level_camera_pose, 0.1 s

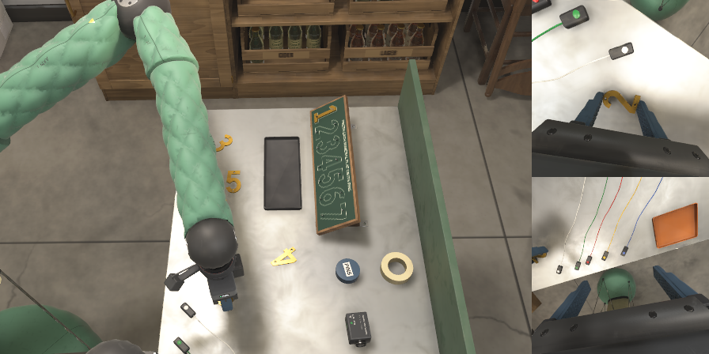R -203 892 174, 0 100 0, -8 0 -100, 110. L -118 1052 437, 0 100 0, -25 0 97, 59. Camera 1071, -3 83 56, 100 3 0
R449723294500600500492500400110 L470763359500600500475500597059

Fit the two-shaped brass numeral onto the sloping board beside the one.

L473758365502600500470501595045
